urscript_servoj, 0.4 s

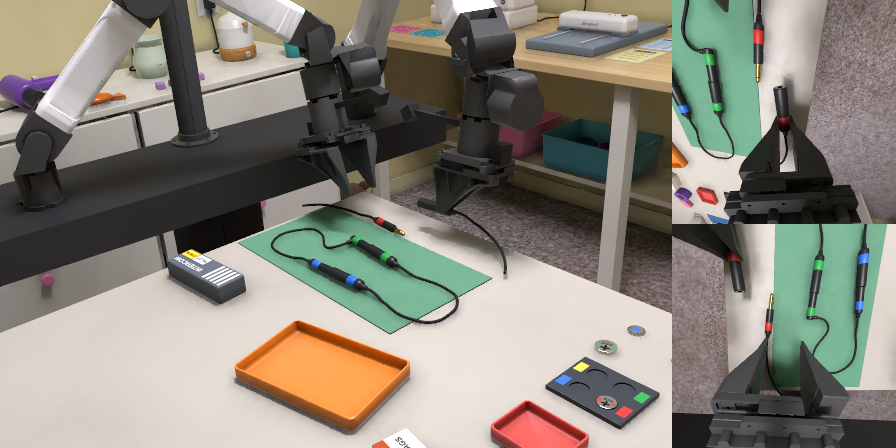R joints 71 45 79 51 108 -111, 305 120 836, 32 -3 -95, 1 -100 3, 45. L joints 9 36 96 45 80 21, 415 196 811, 1 -18 -98, -21 96 -18, 15. Camera 1154 -473 1259, -76 49 -43, 57 82 -8
servoj([1.2308, 0.7855, 1.3874, 0.8847, 1.8816, -1.9432]) # right
rq_move(102) # right
servoj([0.1592, 0.6362, 1.6742, 0.7927, 1.3912, 0.3704]) # left
rq_move(205) # left

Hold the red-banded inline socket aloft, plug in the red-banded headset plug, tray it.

servoj([1.2225, 0.8982, 1.2492, 0.9076, 1.8816, -1.9534]) # right
servoj([0.1058, 0.6676, 1.4761, 1.0069, 1.1625, 0.0831]) # left
rq_move(239) # left
